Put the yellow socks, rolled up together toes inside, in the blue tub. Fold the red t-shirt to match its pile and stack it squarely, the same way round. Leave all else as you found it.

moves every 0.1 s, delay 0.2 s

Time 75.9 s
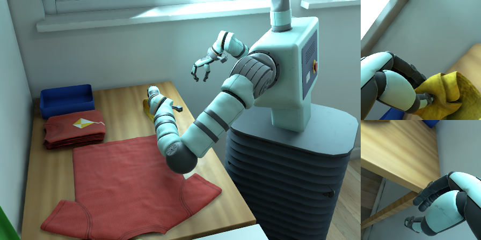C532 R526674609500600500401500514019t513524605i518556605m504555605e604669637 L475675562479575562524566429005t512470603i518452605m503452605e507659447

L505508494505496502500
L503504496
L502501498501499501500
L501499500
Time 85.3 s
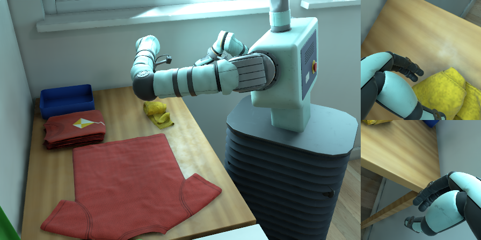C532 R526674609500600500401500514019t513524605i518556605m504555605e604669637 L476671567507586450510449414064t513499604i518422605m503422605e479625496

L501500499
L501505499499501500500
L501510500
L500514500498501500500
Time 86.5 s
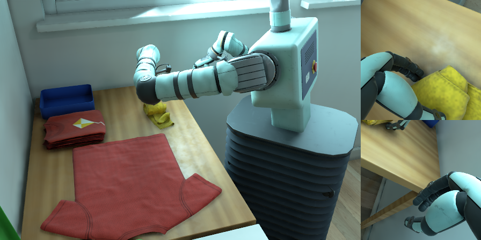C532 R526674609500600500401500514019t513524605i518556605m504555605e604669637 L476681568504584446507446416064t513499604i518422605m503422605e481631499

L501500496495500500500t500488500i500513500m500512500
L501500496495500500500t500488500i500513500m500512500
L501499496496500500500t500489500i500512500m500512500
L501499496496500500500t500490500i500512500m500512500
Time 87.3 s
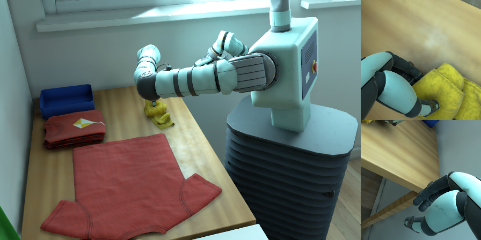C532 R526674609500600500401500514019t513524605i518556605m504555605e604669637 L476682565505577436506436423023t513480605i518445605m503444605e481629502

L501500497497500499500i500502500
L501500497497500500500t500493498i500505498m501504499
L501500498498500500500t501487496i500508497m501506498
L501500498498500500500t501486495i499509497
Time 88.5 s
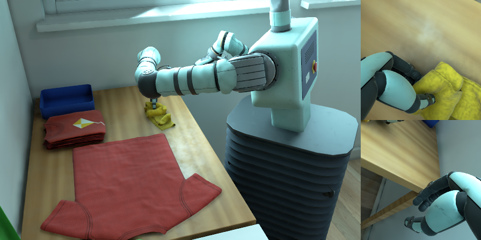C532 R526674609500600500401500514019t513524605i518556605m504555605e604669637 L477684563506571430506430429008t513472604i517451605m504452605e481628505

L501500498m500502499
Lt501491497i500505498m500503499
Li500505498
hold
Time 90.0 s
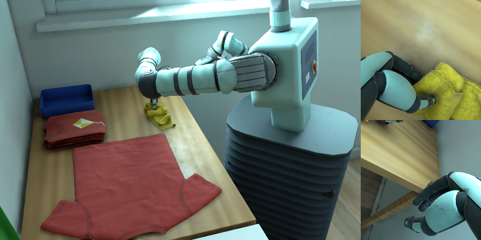C532 R526674609500600500401500514019t513524605i518556605m504555605e604669637 L477685563506571430506429429009t513473605i517451605m503452605e481629505

L500488495517498502500t500496499i500501500
L501487494518498502500
L501488494517498501500t500497499
L501489494516498501500
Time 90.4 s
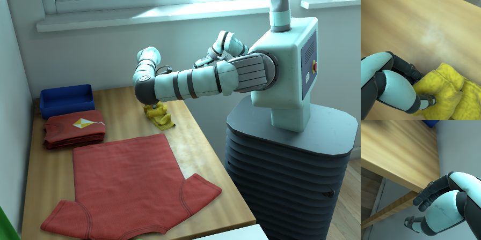C532 R526674609500600500401500514019t513524605i518556605m504555605e604669637 L477681562505585447510447416010t513473605i518450606m503452606e479630492

L501490494516497502500
L502491494516497502500e506513471
L503492493515498502500
L503492493514498502500
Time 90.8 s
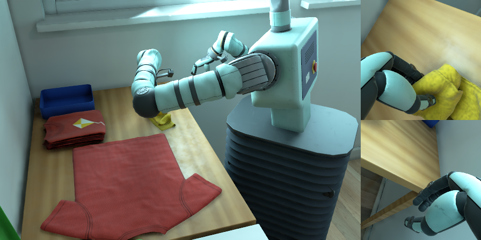C532 R526674609500600500401500514019t513524605i518556605m504555605e604669637 L477678560504594467514466407010t513473604i518450606m503451606e480632481

L502492493514498502500
L503493493514499502500i500503499
L503494493513499502500
L503494492513498502500t500496499
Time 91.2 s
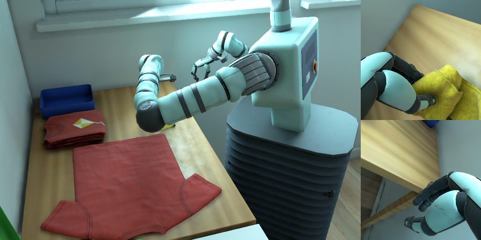C532 R526674609500600500401500514019t513524605i518556605m504555605e604669637 L478675558501599488517488402010t513473604i518450606m503451606e483637469

L504494492513498502500
L504495492512498502500i500503499
L503497494509499502500
hold
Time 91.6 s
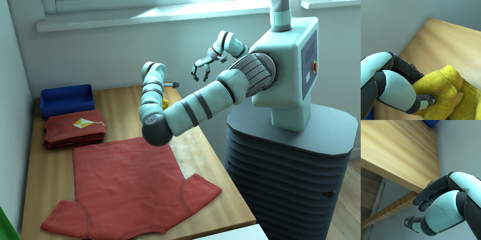C532 R526674609500600500401500514019t513524605i518556605m504555605e604669637 L479673556498600508520508402009t512473604i518450606m503451606e488641458

Lt501495499
hold
hold
hold
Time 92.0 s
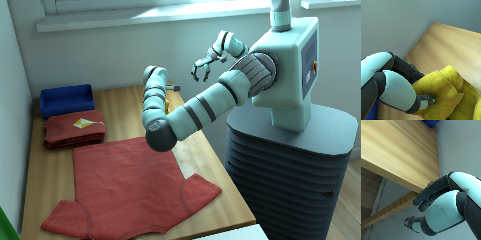C532 R526674609500600500401500514019t513524605i518556605m504555605e604669637 L479673555497599514520514403009t512473604i518450605m503451606e491643454

Lt500496499
L502498501t500497499
hold
L501499500
hold
Lt501495499
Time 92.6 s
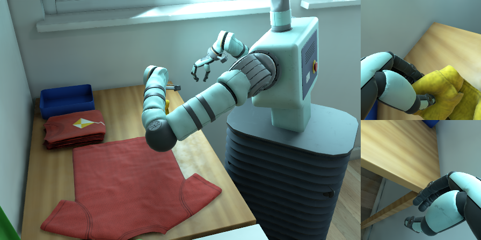C532 R526674609500600500401500514019t513524605i518556605m504555605e604669637 L479673555497599514520514403009t512473604i518450605m503451606e491643454

Lt501494499i500504499m500503499
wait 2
Lt500496499i500503499m500502499
Lt500497499
L501498499501500500500
L503498495506498501500t500498500i499502499
L505498490512497502500
L506498488515496503500
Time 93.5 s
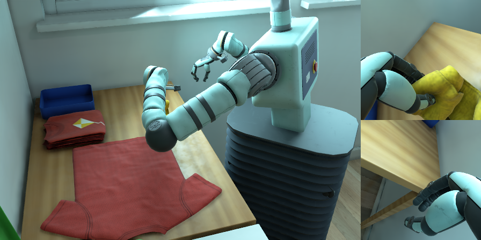C532 R526674609500600500401500514019t513524605i518556605m504555605e604669637 L479673555497599514520514403009t512473604i518450606m503451606e491644454

L506498487515496504500m500501499
L506499488515497504500
L506500490514497504500
L506500490512497504500
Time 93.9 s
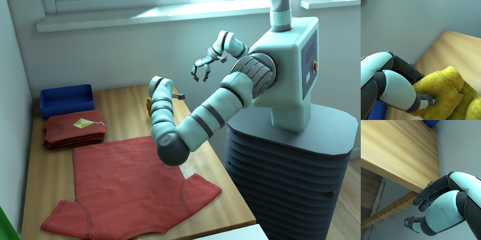C532 R526674609500600500401500514019t513524605i518556605m504555605e604669637 L481672550490593536524537410010t512473605i517450605m503452606e504651441

L505500490511497504500
L505501491511497503500
L505503492510498503500
L505505493509498503500
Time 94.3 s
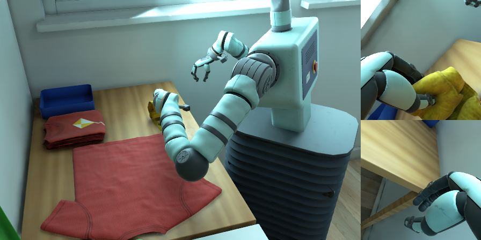C532 R526674609500600500401500514019t513524605i518556605m504555605e604669637 L483672547484585550525553419010t512473605i517450605m503451605e513655435

L505508494508498503500
L504510494507499503500
L504510494507499502500
L503507496
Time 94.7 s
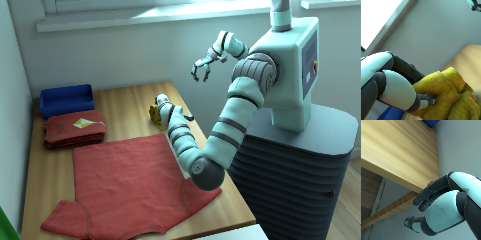C532 R526674609500600500401500514019t513524605i518556605m504555605e604669637 L485675544478576561525565428010t512473605i517450605m503451605e523660432

hold
hold
hold
hold
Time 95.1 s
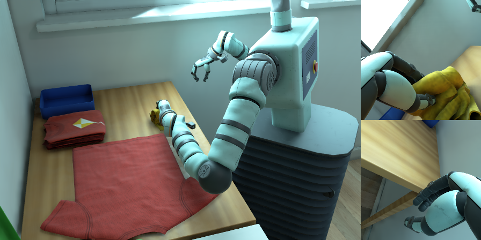C532 R526674609500600500401500514019t513524605i518556605m504555605e604669637 L485678543477572565525569432010t512473605i517450605m503451605e527660430

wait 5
L502494497502500501500
L503491494503500501500
L504492494502500501500
L504495494502500501500
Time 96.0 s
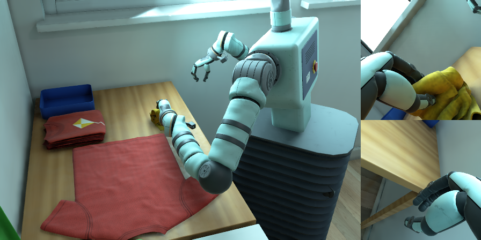C532 R526674609500600500401500514019t513524605i518556605m504555605e604669637 L486676541476571567524571434010t512473605i517450605m503451605e528659429

L503498494
L503501495
L503505495
L503508496
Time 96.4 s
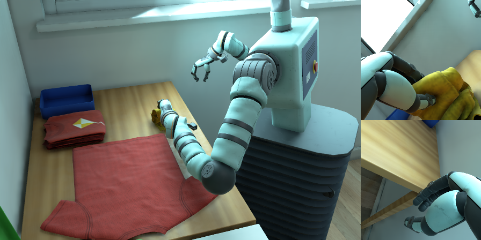C532 R526674609500600500401500514019t513524605i518556605m504555605e604669637 L487675539475569568523572435010t512473605i517450605m503451605e529658427

L502505497
hold
hold
hold
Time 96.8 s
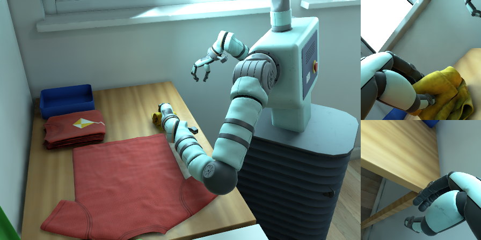C532 R526674609500600500401500514019t513524605i518556605m504555605e604669637 L487678538475569568523572435010t512473605i517450605m503451605e530657425

L501499499496500499500t500501500i501499501m500498501
L502500497492500498500t500513501i501486502m500485502
L503500496491500497500t500527500i500472501m500473501
L503500496491500496500t500529499i500470499m500471499
L503500496491500497500
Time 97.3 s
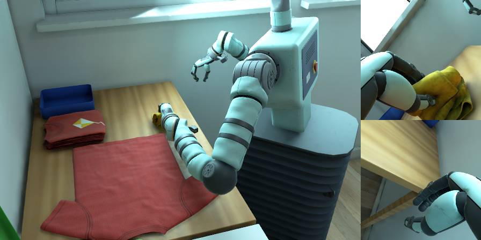C532 R526674609500600500401500514019t513524605i518556605m504555605e604669637 L488679537477573564525568431016t512476605i518447607m503447607e529656425

L503500496490500497500m501488498e495499501
L503500496489500496500
L502499496489500496500
L502499495489500496500m500499500
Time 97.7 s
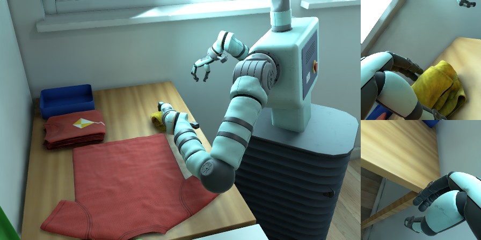C532 R526674609500600500401500514019t513524605i518556605m504555605e604669637 L489680535482584551529554421074t512504605i518417606m503418606e527654425

L503499495489500496500
L503499495489500496500
L503499495489500497500
L502499497493500498500
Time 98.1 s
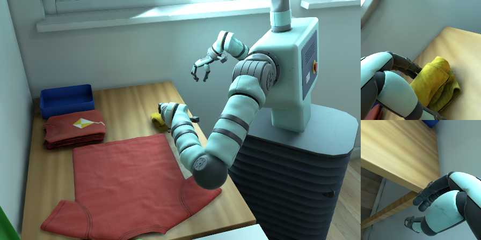C532 R526674609500600500401500514019t513524605i518556605m504555605e604669637 L490680532486592538531540414076t512505604i518417606m504416605e522651425

hold
hold
hold
hold
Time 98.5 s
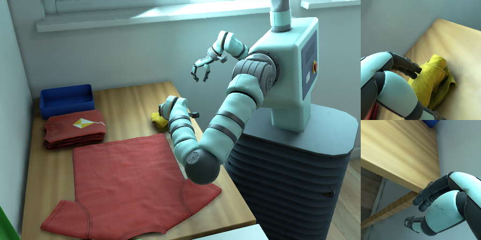C532 R526674609500600500401500514019t513524605i518556605m504555605e604669637 L490681531490595528533530410076t512505604i518417606m504416605e518648426

L501492499497500499500
L502485498493500498500
L501483499492500497500
L501484501492500497500
L500486502492500497500
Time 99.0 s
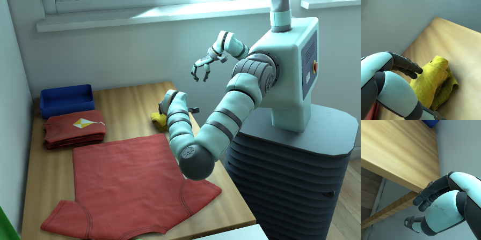C532 R526674609500600500401500514019t513524605i518556605m504555605e604669637 L490676530493598520533522408076t512505604i518417606m504416605e512643427

L499487503492500497500
L498488506491500497500
L497488509491501497500
L496489512491501497500
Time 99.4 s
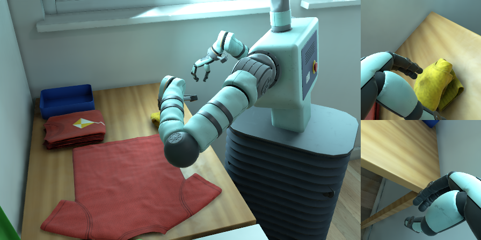C532 R526674609500600500401500514019t513524605i518556605m504555605e604669637 L490672531497600509534510407076t512505604i518417606m504416605e505638431

L496491514490500496500
L495492515490500496500
L495492516490500497500
L498495510
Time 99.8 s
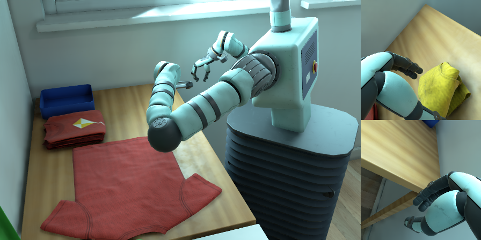C532 R526674609500600500401500514019t513524605i518556605m504555605e604669637 L487668537503600492534492406076t512505604i518417606m504416605e491633445

L500497503
L501498500500500500500
L501498499
hold
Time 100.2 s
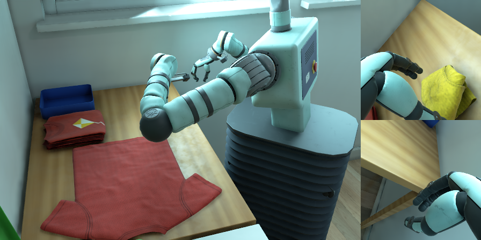C532 R526674609500600500401500514019t513524605i518556605m504555605e604669637 L487667539504599487534486407076t512505604i518417606m504416605e488632450

hold
Lt500503499i500495498m500498499
Lt501512496i500486494m500491497
Lt500520491i500479489m500482492
Lt500522487i500478486m500479489
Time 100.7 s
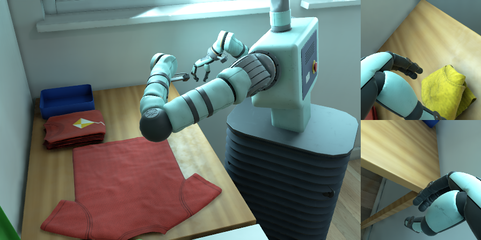C532 R526674609500600500401500514019t513524605i518556605m504555605e604669637 L487667539505599487534486407077t512505604i518416605m504416605e488632450

Lt498516488m500485491
Lt500508493m500489492
Lt501503496
hold
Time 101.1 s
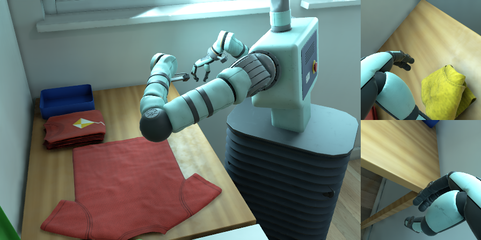C532 R526674609500600500401500514019t513524605i518556605m504555605e604669637 L487667539505599487534486407081t512528593i518392592m504395595e488632450

L501500500t500498502i500503503m500503503
L501508502503500501500t500492507i500509507m500510508
L500516504507500503500i500503503m500502502
L500518503508500503500t500496502i500503501m500501499
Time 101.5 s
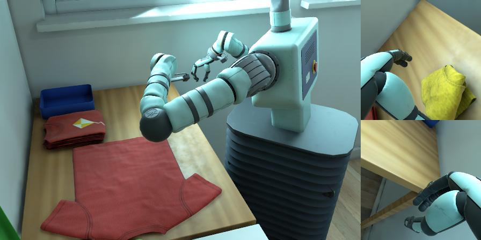C532 R526674609500600500401500514019t513524605i518556605m504555605e604669637 L487667539505599487534486407081t513530590i518390590m504390592e488632450

L500518503507500502500t500500499i500504503m500504503
L500517502505500502500t500501499i500506504m500505504e513521497
L500515502503500502500i500504503
L500513501t500499502i500503502m500503502
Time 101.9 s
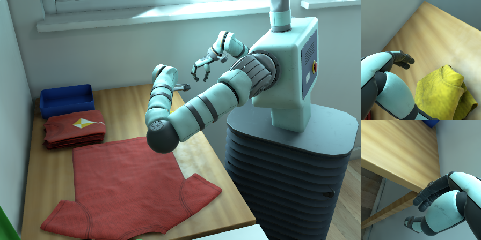C532 R526674609500600500401500514019t513524605i518556605m504555605e604669637 L486675541501600497534497406081t513524595i518396595m504395595e493641447

L501512500t500498502
L501511499t500497502
L501510500t500499500i500501500m500501500
L501509500t500495502i500504502m500502501
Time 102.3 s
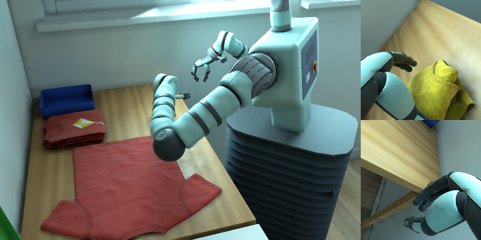C532 R526674609500600500401500514019t513524605i518556605m504555605e604669637 L486682542500600500534500406081t513524596i518401598m504400599e497647447

L501507500t500499501i499500500m499500500
L501504500t501499501i500499500m500499500
Lt500501500
hold
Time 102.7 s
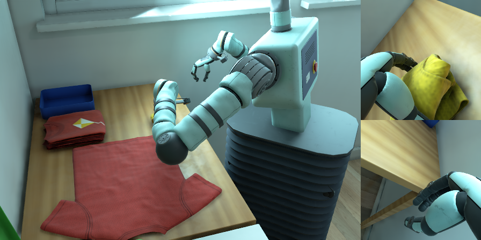C532 R526674609500600500401500514019t513524605i518556605m504555605e604669637 L486687542500600500534500406081t513520598i518403599m503401600e499649446

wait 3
Lt500498501i500503502m500503502
L501498499t500492504i500508505m500508505
Lt500488506i500513506m500513505
Li500514505m500513504
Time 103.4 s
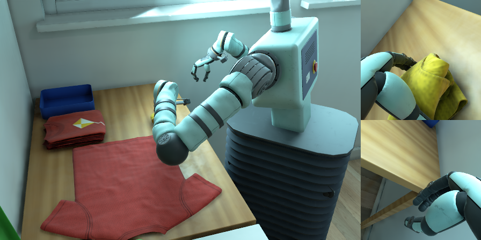C532 R526674609500600500401500514019t513524605i518556605m504555605e604669637 L486687542500600500534500406081t513520598i518402600m504402601e499649447

Li500513503m500512502
Lt500493502i500509501m500511501
Lt500490501i500511500m500512500
Li500511500m500511500
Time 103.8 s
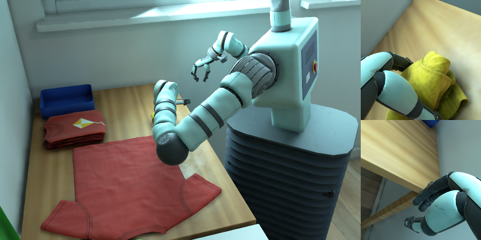C532 R526674609500600500401500514019t513524605i518556605m504555605e604669637 L486687542500600500534500406076t513508604i518420606m504418606e499649446

Lt500491500i500511500m500512500
Lt500490500i500511500m500512500
Lt500489500i500504500m500505500
Lt500489500i500505500m500505500
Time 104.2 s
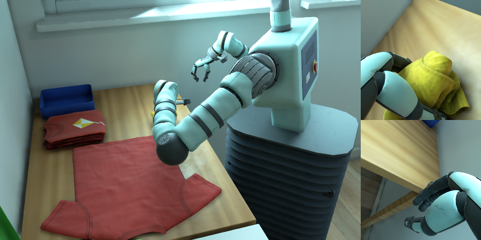C532 R526674609500600500401500514019t513524605i518556605m504555605e604669637 L486687542500600500534500406052t513497605i518432606m504433606e499649446

Lt500495500i500501500m500501500
Li500506499m500505499
Lt500493499i500510498m500507498
Lt501488498i500512498m500508498
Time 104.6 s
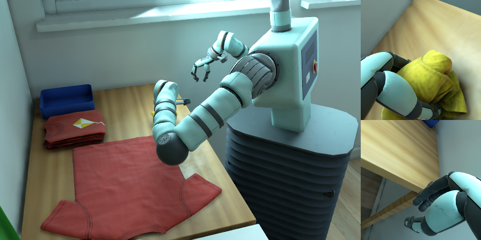C532 R526674609500600500401500514019t513524605i518556605m504555605e604669637 L486687542500600500534500406040t513489605i518436606m504436606e499649446

Lt501488498i500510498m500507499
Lm500506500
Lt500497500i500503500
Lt499500501i500502501
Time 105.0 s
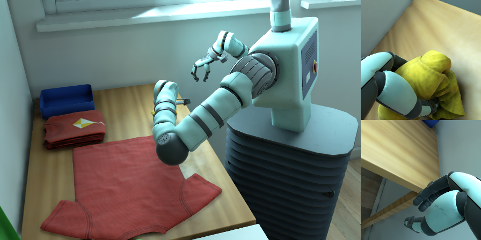C532 R526674609500600500401500514019t513524605i518556605m504555605e604669637 L486687542500600500534500406022t513480603i518447604m504444604e499649446

Lt499501500
Lm500502500
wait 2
L501499499t500500501i500501500
Lm500501500
hold
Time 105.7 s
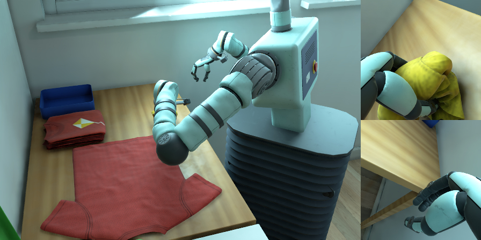C532 R526674609500600500401500514019t513524605i518556605m504555605e604669637 L486687542500600500534500406021t513482604i518448605m504448605e499649446

Lt500499500
Lm500502500
L501499499
hold
hold
hold
L501498499
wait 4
L501499499
hold
hold
hold
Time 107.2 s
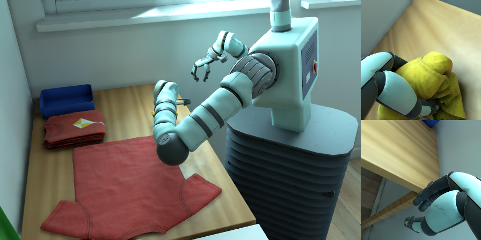C532 R526674609500600500401500514019t513524605i518556605m504555605e604669637 L486687541500600500534500406022t513483605i518448605m504449605e499649446

L501486501
L499474502500499500500
L497472503
L496473505500498500500
L494475506501498500500
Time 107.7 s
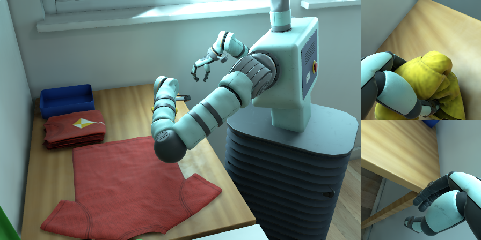C532 R526674609500600500401500514019t513524605i518556605m504555605e604669637 L485680542500600500535500406022t513483605i518448605m504449605e495644447

L491477507501497500500
L486478508501495500500
L482478510501494501500
L478480512501493501500
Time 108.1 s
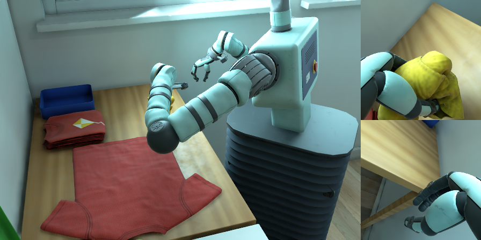C532 R526674609500600500401500514019t513524605i518556605m504555605e604669637 L483671544500600501537501407022t513483605i518448605m504449605e492640449

L474481513502492501500e491497518
L470482514502491501500
L466483515502490502500
L463485517503489502500
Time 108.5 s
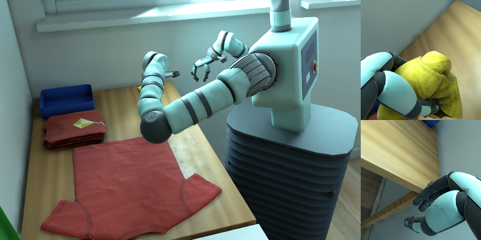C532 R526674609500600500401500514019t513524605i518556605m504555605e604669637 L471662550499600503549503413022t513483605i518448605m504449605e486636458

L463487517503488502500
L477492511502492502500
hold
hold
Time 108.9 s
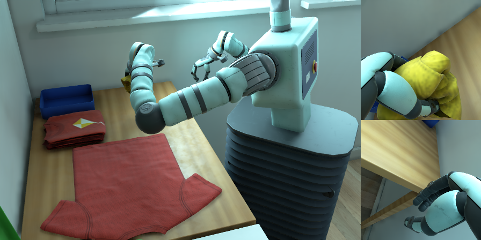C532 R526674609500600500401500514019t513524605i518556605m504555605e604669637 L455656557497600506562506422021t513483605i518448605m504449605e483635466

L501498499500500501500
hold
hold
hold
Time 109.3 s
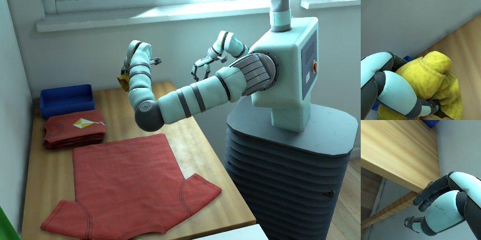C532 R526674609500600500401500514019t513524605i518556605m504555605e604669637 L454656557495600506562507422021t513483605i518448605m504449605e483635466

hold
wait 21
R501501500 L501498499
R501504500e499499509 L501497499e498504502
R501507500e497498515 Le495506503
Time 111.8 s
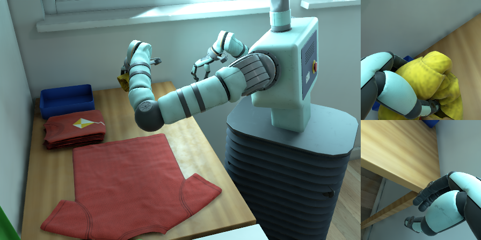C532 R526674609500600500401500514019t513524605i518556605m504555605e604669637 L454656557495600506562507422021t513483605i518448605m504449605e483635466

R500511500e496501516 L501498500e493507503
R500512500500500500500e495504514 Le492506503
R501514499e494507514 Le491508503
R501515499e493509515 L501496499e489508503
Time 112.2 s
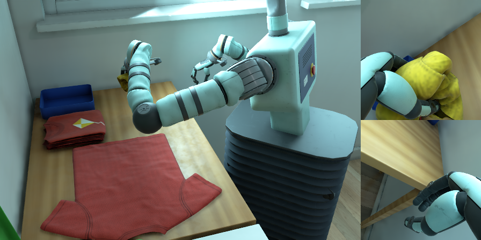C532 R526679609500600500401500514019t513524605i518556605m504555605e604669642 L454656557495600506562507422021t513483605i518448605m504449605e481637467

R501517500e493511515 Le488509504
R500518500e492521508 Le488510505
R500520499500500499500e490553479 Le488509505
R501526500499500498500e493561470 Le488509505
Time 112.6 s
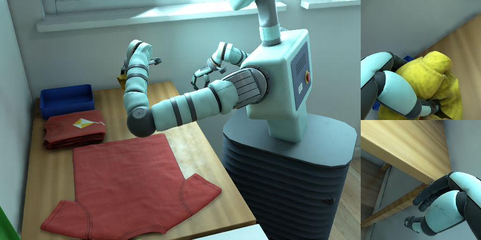C532 R526688609500600500401500514019t513524605i518556605m504555605e601676648 L454656557495600506562507422021t513483605i518448605m504449605e475641468

R501532501498500497500e497545484 Le488509505
R500534501498500497500e497533497 Le488509506
R500533500499500497500e497528500 L502498500e489509506
R500529500499500497500e497524501 Le491508506
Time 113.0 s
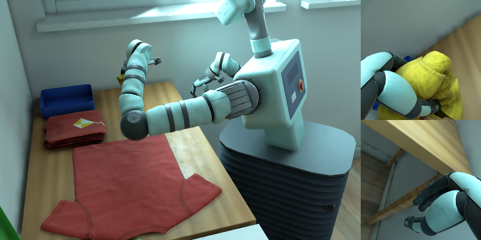C532 R526700609504600497401504514019t513524605i518556605m504555605e600694641 L454656557495600506563508422021t513483605i518448605m504449605e471644469

R500524500499500497500e498520500 L501498499e492507505
R501520500499500498500e498517500 L501499500e494507505
R501515499499500498500e499513500 L500500500e495506504
R501509499e499509499 Le497505503
